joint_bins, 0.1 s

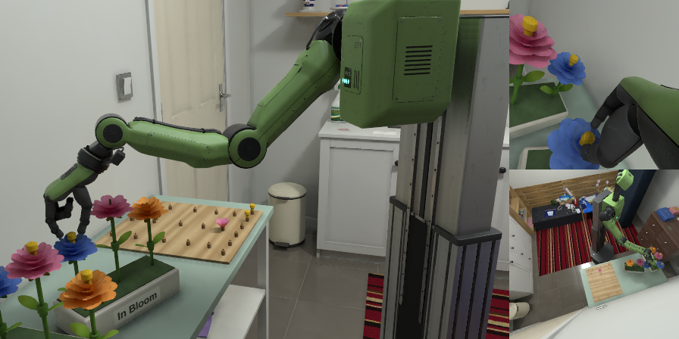R joints 43 -5 65 -71 -5, 719 -96 241, 0 1 -100, 99 13 0, 14, tips 15 27 124, 15 68 126, 6 45 70, -10 41 63. Torso joints 814. Base. Camera 586 841 643, -26 -92 -30, -96 27 -1

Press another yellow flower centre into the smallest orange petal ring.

128 128 128 128 128 39 128 128 128 128 128 128 128 128 128 128 128 128 128 128 128 128
